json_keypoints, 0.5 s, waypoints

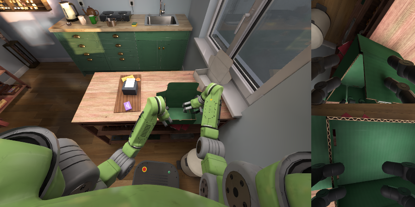R 523 -201 853, 4 30 -95, -17 94 29, 47, tips 18 -31 131, 18 32 130, -18 32 131, -18 -32 131. L 426 -21 908, 29 -21 -93, 81 58 12, 66, tips 19 41 143, 18 -41 143, -18 -41 143, -18 40 144. Base. Camera 101 8 1524, 57 5 -82, 9 -100 0
{"right": {"points": [518.3, -237.5, 967.0, 529.2, -232.7, 843.1, 517.6, -169.9, 862.5], "thumb": [18.2, -30.9, 130.8], "index": [18.4, 31.9, 130.2], "middle": [-18.4, 31.5, 130.8], "ring": [-18.4, -31.8, 130.5]}, "left": {"points": [391.6, 4.0, 1020.1, 461.2, 3.7, 913.2, 391.5, -46.1, 902.8], "thumb": [18.8, 41.3, 142.7], "index": [18.4, -41.1, 142.6], "middle": [-18.4, -41.1, 142.6], "ring": [-18.4, 40.3, 144.2]}, "base": [0.0, 0.0, 0.000]}

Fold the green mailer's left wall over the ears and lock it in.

{"right": {"points": [517.2, -239.7, 953.7, 525.4, -232.2, 829.3, 513.9, -167.8, 851.6], "thumb": [18.6, -33.7, 132.7], "index": [18.4, 32.2, 130.3], "middle": [-18.4, 32.2, 130.7], "ring": [-18.4, -38.9, 134.2]}, "left": {"points": [397.9, -9.3, 1017.9, 472.7, -15.6, 915.0, 392.7, -37.2, 893.7], "thumb": [18.8, 40.2, 142.1], "index": [18.4, -41.3, 142.7], "middle": [-18.4, -41.0, 142.7], "ring": [-18.4, 41.2, 142.4]}, "base": [-0.2, 0.0, 0.000]}
